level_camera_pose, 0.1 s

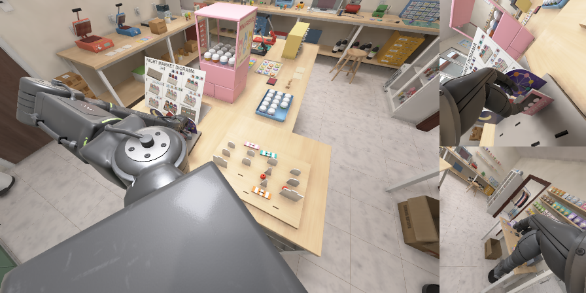R 550 161 -133, 32 92 21, 77 -38 50, 81, tips 13 -10 103, 18 89 104, 3 90 105, -11 90 102, -24 88 86. L -187 552 527, -18 94 28, -26 23 -94, 27, tips 13 -19 105, 20 -58 105, 5 -58 105, -9 -35 51, -18 -34 46. Base. Head 57 54. Camera 1473, 0 80 59, 100 0 0
R638540217532592521577462550081t500500500i500500500m500500500r500500500l500500500 L453638382482594528474523406027t500500500i500500500m500500500r500500500l500500500 B500500500 E500500

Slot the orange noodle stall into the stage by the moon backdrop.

R638540217532592521578462550081 L455632379486594531457523412030t500501500i500498500m500497501r500500502l500500501 E499500
